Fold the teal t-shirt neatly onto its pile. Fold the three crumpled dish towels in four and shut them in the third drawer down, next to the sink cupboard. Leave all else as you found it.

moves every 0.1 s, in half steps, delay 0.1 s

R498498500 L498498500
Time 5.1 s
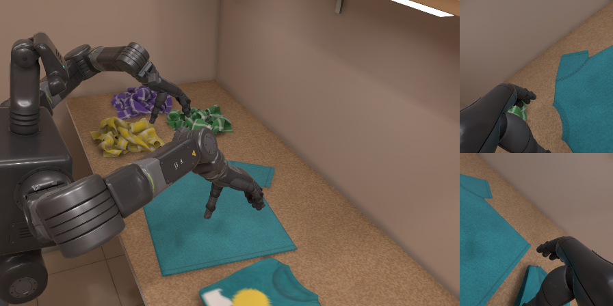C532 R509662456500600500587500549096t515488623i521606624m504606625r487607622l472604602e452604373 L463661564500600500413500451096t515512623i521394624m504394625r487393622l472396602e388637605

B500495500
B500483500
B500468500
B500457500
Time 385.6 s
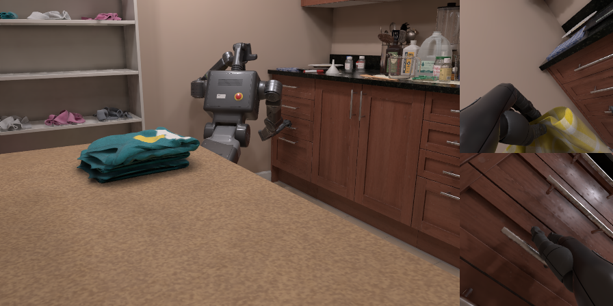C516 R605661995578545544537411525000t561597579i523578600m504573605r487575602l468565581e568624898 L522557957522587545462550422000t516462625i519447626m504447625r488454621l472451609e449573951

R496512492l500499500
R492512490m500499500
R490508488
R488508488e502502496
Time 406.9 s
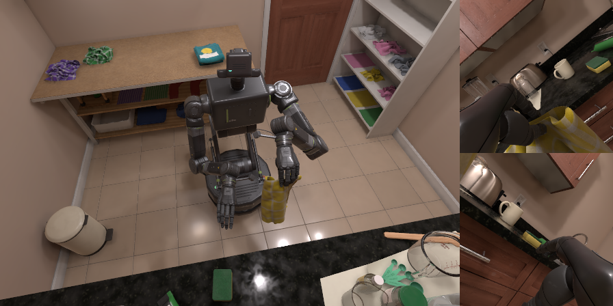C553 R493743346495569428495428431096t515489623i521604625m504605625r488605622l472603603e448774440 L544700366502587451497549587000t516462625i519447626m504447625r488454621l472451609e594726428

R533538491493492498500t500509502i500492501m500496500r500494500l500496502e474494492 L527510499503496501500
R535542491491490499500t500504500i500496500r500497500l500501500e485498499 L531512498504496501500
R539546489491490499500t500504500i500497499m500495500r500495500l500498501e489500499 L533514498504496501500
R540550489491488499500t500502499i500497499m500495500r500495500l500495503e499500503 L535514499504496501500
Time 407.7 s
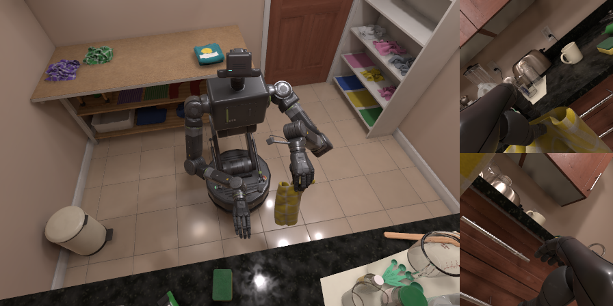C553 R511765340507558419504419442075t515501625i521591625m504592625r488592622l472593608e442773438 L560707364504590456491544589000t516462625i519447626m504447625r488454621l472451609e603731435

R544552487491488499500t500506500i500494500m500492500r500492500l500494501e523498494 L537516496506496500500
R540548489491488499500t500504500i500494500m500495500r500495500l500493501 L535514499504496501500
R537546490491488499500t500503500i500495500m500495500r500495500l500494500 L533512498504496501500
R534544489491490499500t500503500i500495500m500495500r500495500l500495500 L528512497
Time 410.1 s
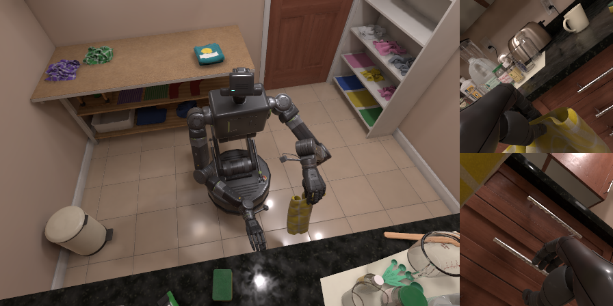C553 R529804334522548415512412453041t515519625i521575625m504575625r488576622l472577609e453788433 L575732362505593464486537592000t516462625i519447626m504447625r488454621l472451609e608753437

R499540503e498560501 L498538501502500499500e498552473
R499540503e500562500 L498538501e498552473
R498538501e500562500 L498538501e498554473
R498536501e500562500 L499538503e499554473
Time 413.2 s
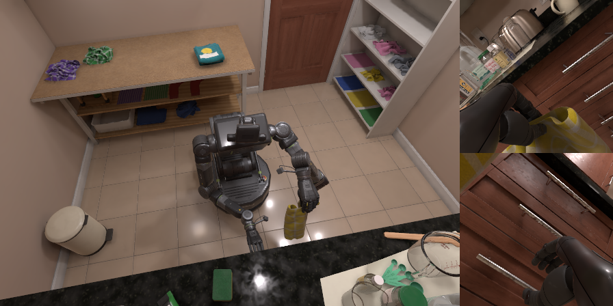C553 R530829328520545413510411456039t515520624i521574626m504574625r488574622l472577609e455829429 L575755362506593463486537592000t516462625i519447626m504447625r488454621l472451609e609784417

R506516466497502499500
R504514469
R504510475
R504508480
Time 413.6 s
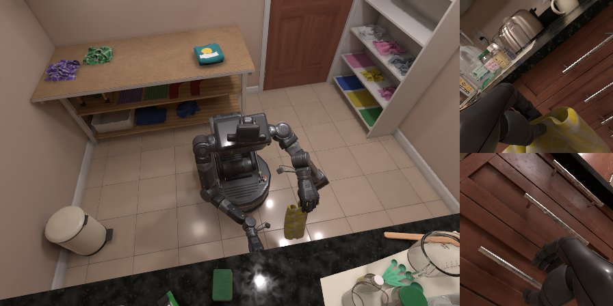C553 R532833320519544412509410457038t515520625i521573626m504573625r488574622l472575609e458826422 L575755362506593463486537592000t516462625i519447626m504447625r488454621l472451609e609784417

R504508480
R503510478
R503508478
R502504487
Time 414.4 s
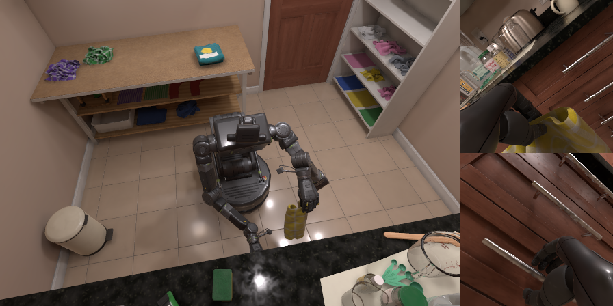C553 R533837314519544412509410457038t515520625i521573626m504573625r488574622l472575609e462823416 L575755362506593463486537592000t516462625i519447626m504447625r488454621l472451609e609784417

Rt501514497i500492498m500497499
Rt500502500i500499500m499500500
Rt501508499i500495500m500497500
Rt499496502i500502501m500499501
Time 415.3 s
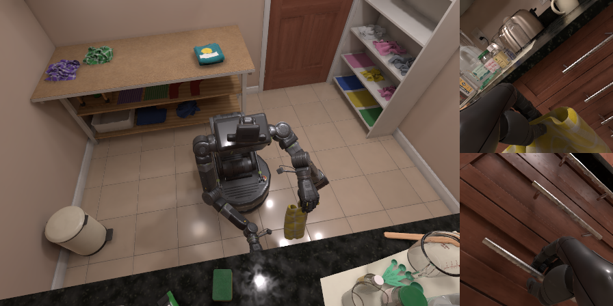C553 R533837314519544412509410457013t516536623i521562625m504567625r488566622l472568609e462823416 L575755362506593463486537592000t516462625i519447626m504447625r488454621l472451609e609784417

Rt499499501i500498500m500495500r500496500l501495500
Rm500495500
Rt500503499m500499499l500498500
Rt501512497i500495499m500499499r500496500l500496500
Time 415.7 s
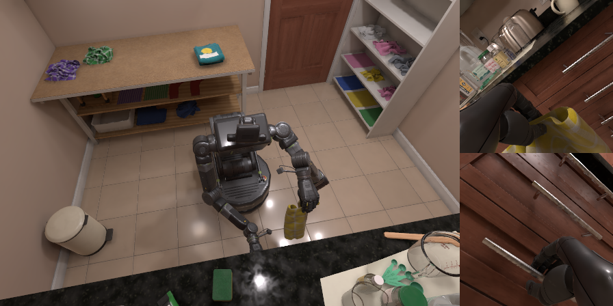C553 R533837314519544412509410457014t515533624i521561625m504562625r488562622l473563609e462823416 L575755362506593463486537592000t516462625i519447626m504447625r488454621l472451609e609784417

Rt500503500i500497500m500496500r500496500l500495500
Ri500497501m500496501r500495500l500495500
Rt500494502i500498501m500496501r500495500l500495500
Ri500496500m500495500r500495500l500500499
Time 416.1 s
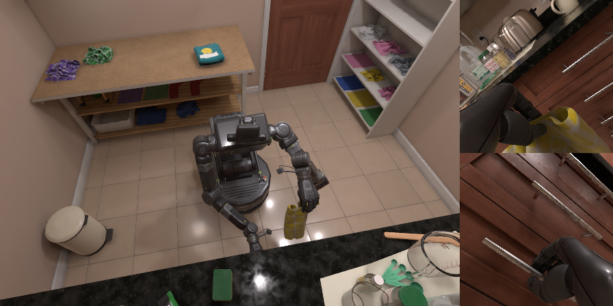C553 R533837314519544412509410457005t515538624i521558625m504559625r488557622l472559609e462823416 L575755362506593463486537592000t516462625i519447626m504447625r488454621l472451609e609784417

Ri500494500m500494500r500495500l500501499
Ri500495500m500494500r500499500
Rt500509498i500496498m500499499r500498499
Rt502522492i499489494m500497497r500496498
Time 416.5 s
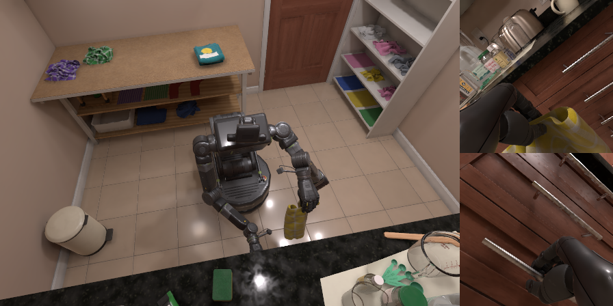C553 R533836314519544412509410457005t515534625i521555627m504553626r488553622l472559609e462823416 L575755362506593463486537592000t516462625i519447626m504447625r488454621l472451609e609784417

Rt504532485i499483491m501495496r500495498l500499500
Rt504528485i498483491m501494496r501495498
Ri496483492r501495498l501498500
Rt502524487l501497500
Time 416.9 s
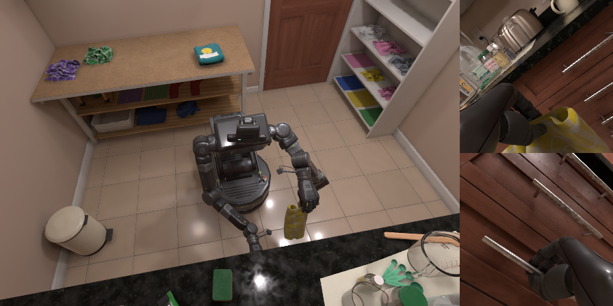C553 R533837313519544412509410457000t516544622i527552624m505550623r487551621l472560609e462823416 L575755362506593463486537592000t516462625i519447626m504447625r488454621l472451609e609784417

R500492506498500501500t502523488m500497499
Ri498482492l502496499
Rl502495499
Rm500496498
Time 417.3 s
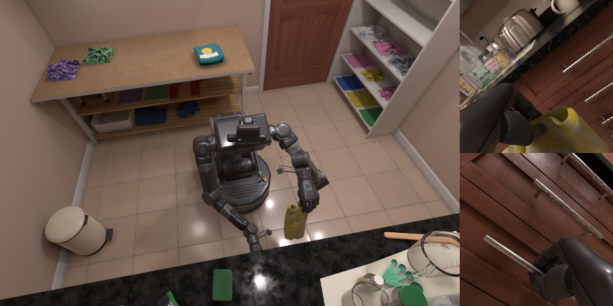C553 R533837313519544412510410457000t515545621i521552625m505549622r488550621l472559609e462823416 L575755362506593463486537592000t516462625i519447626m504447625r488454621l472451609e609784417

Rt504524488
Ri498482491
R500492506
hold
Rl502495498
R497492511
R497492516
R498492520l502496499
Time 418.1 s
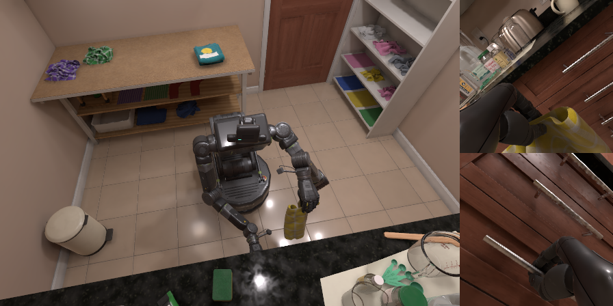C553 R533837314519544412510410457000t515544622i520552625m505548622r488550621l472559609e462823416 L575755362505593463486537592000t516462625i519447626m504447625r488454621l472451609e609784417

R498492520t504524488
R496492520
R497492518
Rm500496498
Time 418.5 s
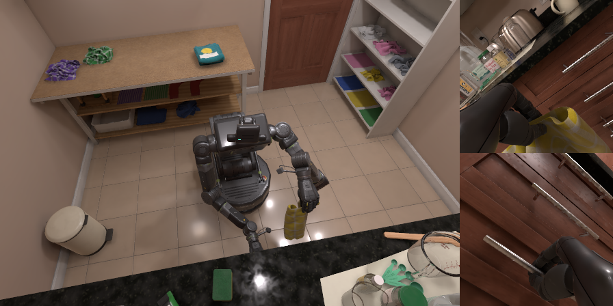C553 R533837316519544412510410457000t515544622i520552625m505548622r488550621l472559609e460824418 L575755362505593463486537592000t516462625i519447626m504447625r488454621l472451609e609784417

Ri499482492
R499492504
hold
R499492509
R498492520
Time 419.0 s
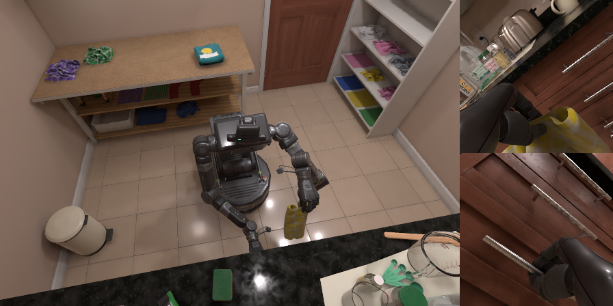C553 R532837317519544412510410457000t515544622i521552625m505548622r488550621l472559609e460825419 L575755362506593463486537592000t516462625i519447626m504447625r488454621l472451609e609784417

R496492531502502499500l502495498
R496492537r500498499
R496492537502500499500
R494492540502500499500l502496499
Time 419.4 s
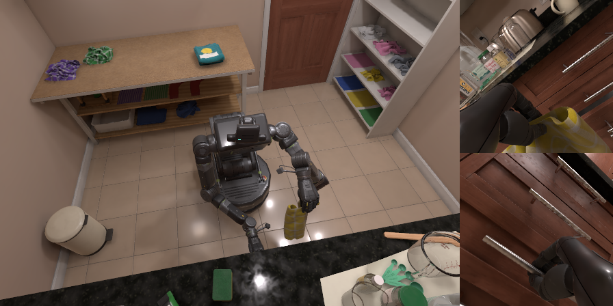C553 R531837322518545413510411456000t515544622i521552625m505548622r488550621l472558609e458827423 L575755362506593463486537592000t516462625i519447626m504447625r488454621l472451609e609784417

R495492542
R494492546502500499500i498482491
R493492549502500499500
R494492552502502499500
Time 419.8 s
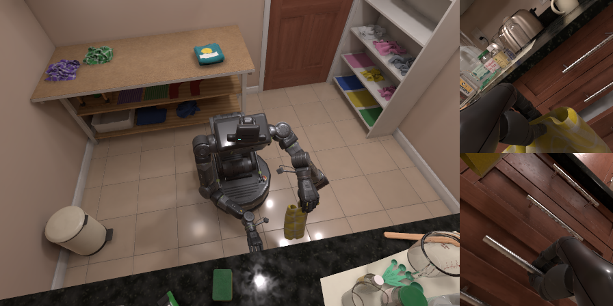C553 R530837331519547414510412454000t515544622i521552625m505548622r487550621l472558609e455829430 L575755362506593463486537592000t516462625i519447626m504447625r488454621l472451609e609784417

R495492554504502499500
R494492557504500499500
R494492559502500499500t504524488
R495492561503500501500
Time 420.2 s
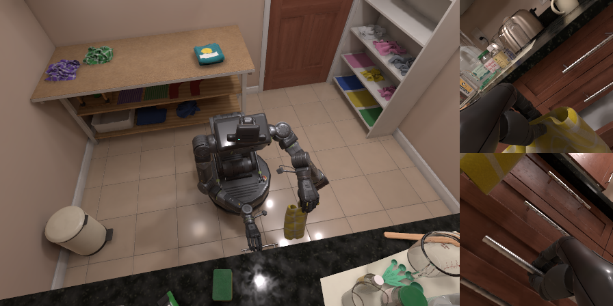C553 R528837342518550415510413451000t515544622i521551625m505548622r487550621l472558609e452832439 L575755362506593463486537592000t516462625i519447626m504447625r488454621l472451609e609784417

R495492561504500501500i498483492
R495494561
R494494559502500499500
R495492556504500501500
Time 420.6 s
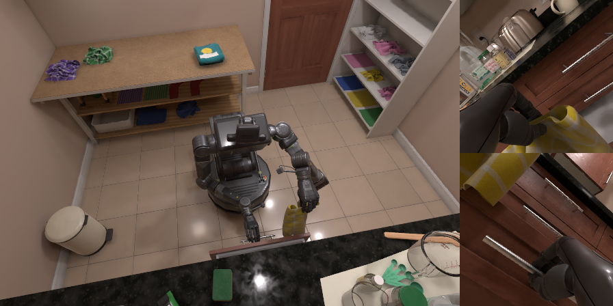C553 R526837353518552416511415449000t515544622i521552625m505548622r487550621l472558609e448833448 L575755362506593463486537592000t516462625i519447626m504447625r488454621l472451609e609784417

R495492556l503495498
R497494554502500499500
R497494549504500499500l503496498
R497492547
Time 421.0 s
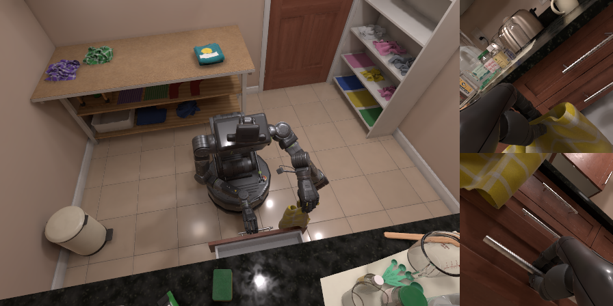C553 R524837365517555418511416447000t515544622i521551625m505548622r487549621l472558609e445833457 L575755362506593463486537592000t516462625i519447626m504447625r488454621l472451609e609784417

R498494545502500499500l502497499
R499494540502500499500r501499500
R500492538502500499500
R500492538502500499500
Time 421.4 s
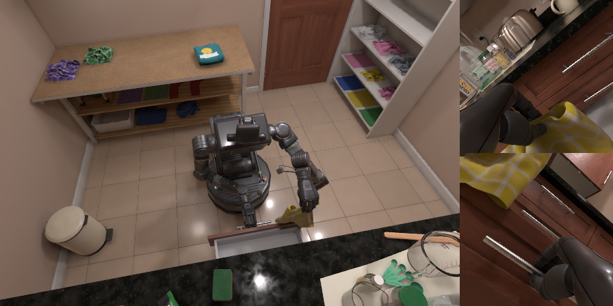C553 R523837373517556419512417445000t515544622i521552625m505548622r488550621l472558609e442832463 L575755362506593463486537592000t516462625i519447626m504447625r488454621l472451609e609784417

R501492534502500499500r500498499
R503494520
hold
R504492505
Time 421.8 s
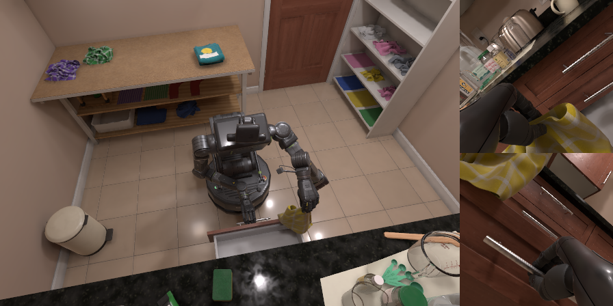C553 R522837378517557420512418444000t515544622i521551625m505548622r488549621l472558609e441831467 L575755362506593463486537592000t516462625i519447626m504447625r488454621l472451609e609784417

Rt505523489
hold
hold
hold
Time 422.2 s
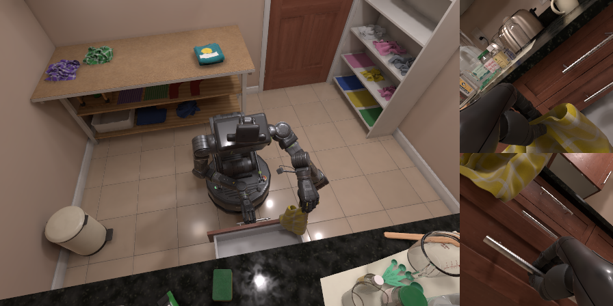C553 R522837378517557420512418444000t515544622i521551625m505548622r488549621l472558609e441831467 L575755362506593463486537592000t516462625i519447626m504447625r488454621l472451609e609784417

hold
Rr500499500
hold
hold
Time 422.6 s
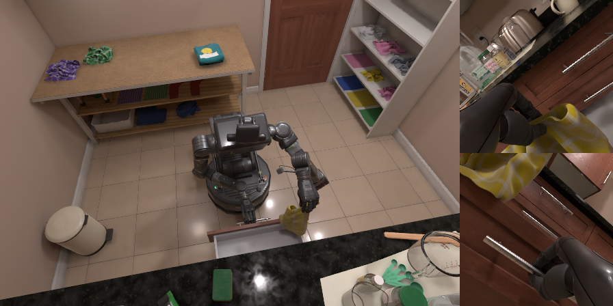C553 R522837378517558420512418444000t515544622i521551625m505548622r488550621l472558609e441831467 L575755362506593463486537592000t516462625i519447626m504447625r488454621l472451609e609784417

Rr500498499
hold
Rl501496499
hold
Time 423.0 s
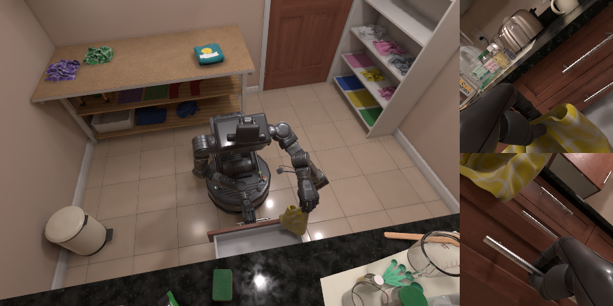C553 R522837378517558420512418444000t515544622i521551625m505548622r487549621l472558609e441831467 L575755362506593463486537592000t516462625i519447626m504447625r488454621l472451609e609784417

Rt506523489
Rl502495498
R504494507 L496492499
R504494511 L492480494497500499500
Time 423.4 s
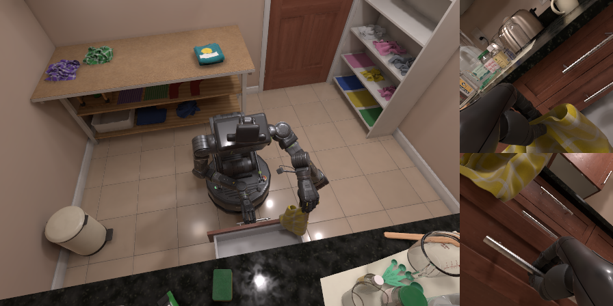C553 R522837378517558420512418444000t515544622i521551625m505547622r487549621l472558609e441831467 L575755362506593463486537592000t516462625i519447626m504447625r488454621l472451609e609784417

R503494516502500499500 L489470491496498499500e503472489
R502494518 L487466487e511460490
R503494520t505527485i499484492r500499500l502496499 L482468485497500499500e514456491
R501494523 L477474482e510460491
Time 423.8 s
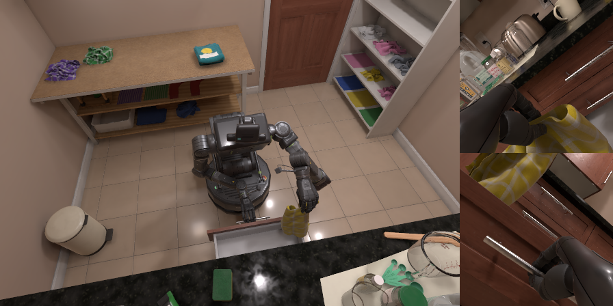C553 R522837380517558421512419443000t515544622i521551625m505547622r487549621l472557608e440831468 L572749359506592461485539591000t516462625i519447626m504447625r488454621l472451609e609778415

R501492523 L474476479e504460488
R501492523502502499500 L471480476501500502500e497460486
R501492523 L466482473503500501500e492458484
R501492523502500499500t505527486 L462484475504500501500e491458484
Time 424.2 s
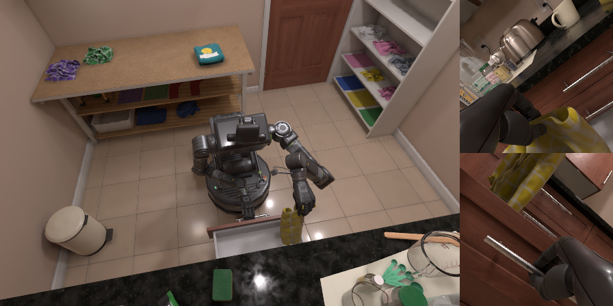C553 R521838384516559421512419442000t514544622i519552625m505548622r487549622l471558609e439830471 L567745354506592462485539591000t516462625i519447626m504447625r488454621l472451609e610769412

R501492523 L463488477504500501500e489460485
R501492521 L463490478503500501500e490464489
R503492520501500497500m500496498 L466494480503500501500e492466490
R502492518 L468494481503500501500e493466492
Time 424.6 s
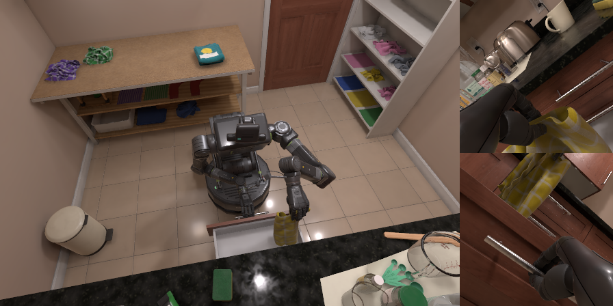C553 R521837387516560422513420442000t514544622i519552625m505548622r487549622l471558609e438829473 L558743349506593465485536592000t516462625i519447626m504447625r488454621l472451609e608760408

R503492514 L477496487e494476494
L488494496e497488499
hold
Ri500484493
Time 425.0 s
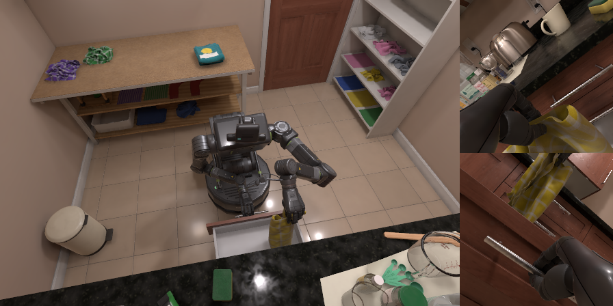C553 R521838389517560422513420441000t514544622i519552625m504547622r487549622l471558609e437829475 L554743346506594466485534593000t516462625i519447626m504447625r488454621l472451609e606754407

hold
hold
hold
L501496504
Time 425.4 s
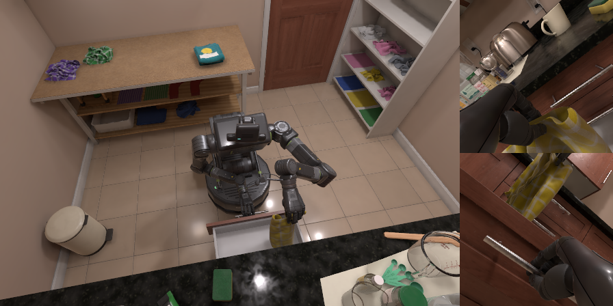C553 R520838388517560422513420441000t515544622i524551625m504547622r487549621l472558609e437829474 L554743346506594466485535593000t516462625i519447626m504447625r488454621l472451609e607754407

Rl502495498
hold
Rl503495498
Rl503496499
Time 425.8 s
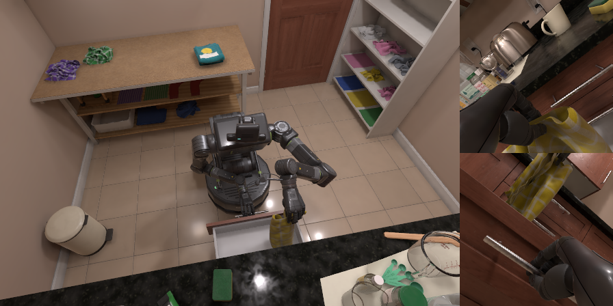C553 R520838388516560422512420441000t515544622i524551625m504547622r487549621l472557608e437829475 L555743346506594466485535593000t516462625i519447626m504447625r488454621l472451609e607754407

hold
hold
R506492506500500500500
hold
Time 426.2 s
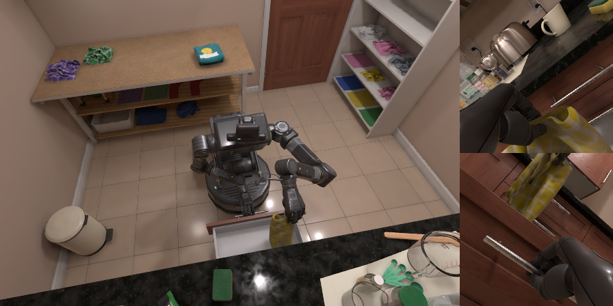C553 R520838389516560422512420441000t515544622i524551625m504547622r487549621l473558609e437829475 L555743346506594466485535593000t516462625i519447626m504447625r488454621l472451609e607754407

Rr501498500
hold
hold
Rr500498499
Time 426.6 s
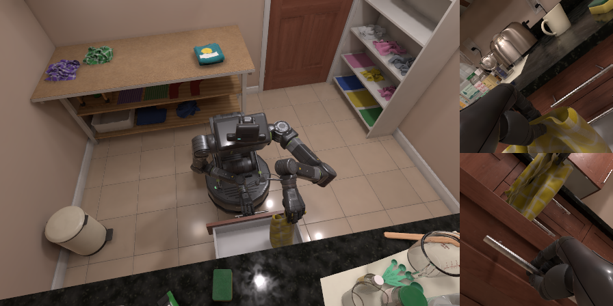C553 R520838389516561422513420441000t515544622i524551625m504547622r488549622l473558609e437829475 L555743346506594466485535593000t516462625i519447626m504447625r488454621l472451609e607754407

hold
Rl503496498
Ri496484493
hold
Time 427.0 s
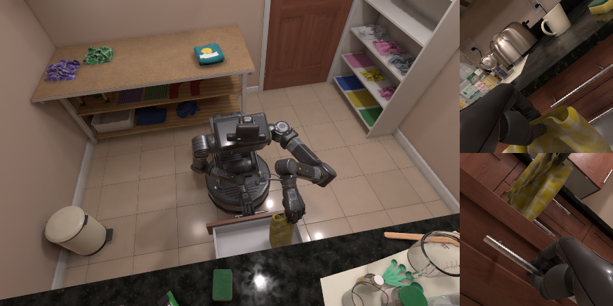C553 R520838389516561422513420441000t515544622i523551625m504547622r487548622l473558608e437829475 L555743346506594466485535593000t516462625i519447626m504447625r488454621l472451609e607754407

R503492516l502497499
R497492524502500499500l502498499
R496494531i503482492
R495494529l501497499
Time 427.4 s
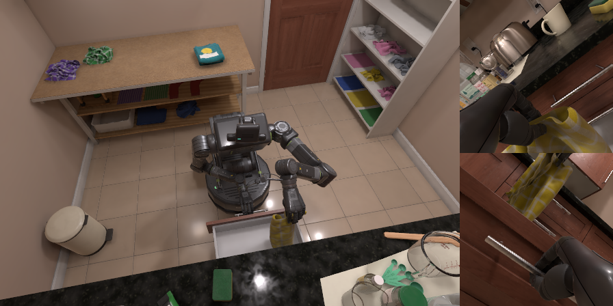C553 R520838391517562423513421440000t514544622i517553625m504547622r487548622l473558608e437828476 L555743346506594466485535593000t516462625i519447626m504447625r488454621l472451609e607754407

R496494520l501498499
Rl500497499
hold
hold
hold
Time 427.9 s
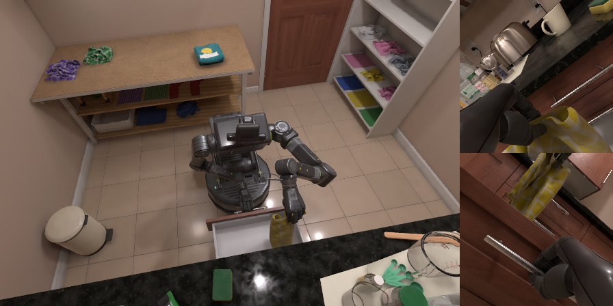C553 R519838394517562423513421440000t515545622i521552625m504547622r487548622l473558608e435827478 L555743346506594466485535593000t516462625i519447626m504447625r488454621l472451609e607754407

hold
R500494513502502499500
R499494522
R497494528502500499500
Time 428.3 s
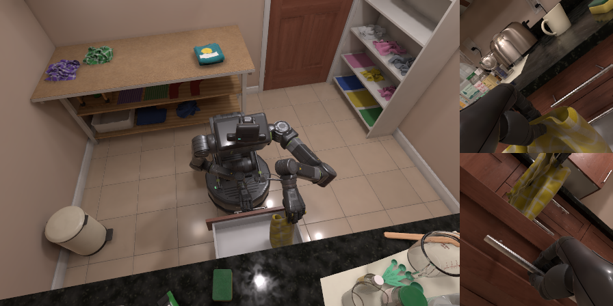C553 R519838395516562423513422439000t515545622i521552625m504547622r487548622l473558608e435827479 L555743346506594466485534593000t516462625i519447626m504447625r488454621l472451609e607754407

R496494527502500499500
R499494517l500497499
Rl499497499
hold
